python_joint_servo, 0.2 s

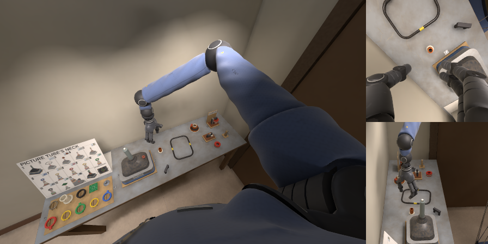R joints 92 12 -119 96 -61 -1 26, 711 42 200, 0 0 -100, -84 54 0, 70, tips 0 -50 177, 15 43 178, -15 43 178. Torso joints 878. Base. Camera 135 -25 972, 64 -18 -75, -27 -96 0
arm.servo_j([1.609, 0.213, -2.081, 1.674, -1.069, -0.015, 0.449])
arm.gripper.move(0.070)
arm.move_thumb(0.000, -0.050, 0.177)
arm.move_index(0.015, 0.043, 0.178)
arm.move_middle(-0.015, 0.043, 0.178)
torso.move(0.878)
base.move(0.000, 0.000, 0.000)

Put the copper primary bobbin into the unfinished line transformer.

arm.servo_j([1.615, 0.207, -2.113, 1.680, -1.037, -0.014, 0.302])
arm.gripper.move(0.066)
arm.move_thumb(0.000, -0.047, 0.177)
arm.move_index(0.015, 0.038, 0.178)
arm.move_middle(-0.015, 0.038, 0.178)
